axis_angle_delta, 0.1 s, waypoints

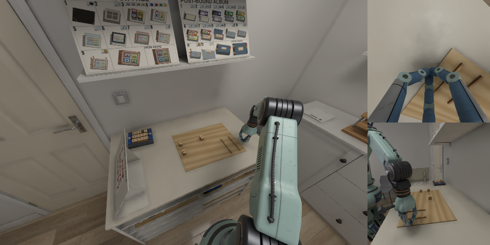R 424 -459 41, 1 0 -100, 2 100 0, 0, tips 0 -6 147, 7 5 147, -7 5 147. Base. Camera 47 177 722, 70 -29 -65, -39 -92 0

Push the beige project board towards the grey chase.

position: -0.3 0.0 -0.8; rotation: 0.77 -0.63 0.09 0.7; thumb: 0.0 0.4 -0.2; index: -0.4 -0.2 -0.3; middle: 0.6 -0.4 -0.3
base: 0.0 0.0 0.1
